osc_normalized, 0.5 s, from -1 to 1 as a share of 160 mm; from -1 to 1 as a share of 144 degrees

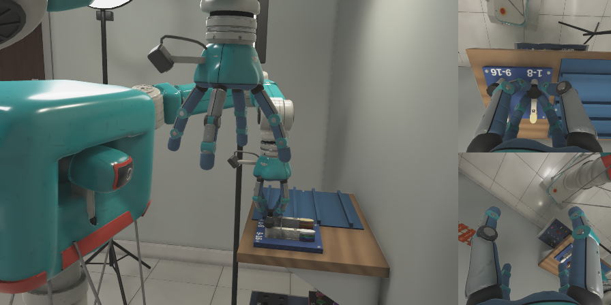R 405 -141 257, 0 0 -100, 0 100 0, 126, tips 0 -73 123, 72 0 123, 0 72 123, -72 0 123. L 399 229 46, 1 0 -100, -82 58 0, 20, tips 0 16 123, 17 0 123, 0 -18 123, -16 0 124. Base. Camera 546 -604 355, -28 94 -21, 96 29 3

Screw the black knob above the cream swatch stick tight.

[0.000, 0.000, 0.000, 0.000, 0.000, 0.000, -1.00, 0.000, 0.000, 0.000, 0.000, 0.000, 0.000, 0.000, 0.000, 0.000, 0.000, 0.000, 0.000, 0.005, 0.000, 0.014, 0.000, -0.003, 0.151, 0.51, 0.000, 0.045, 0.006, 0.040, 0.000, 0.008, 0.000, -0.047, 0.008, -0.047, 0.000, 0.008, 0.000, 0.000, 0.000]
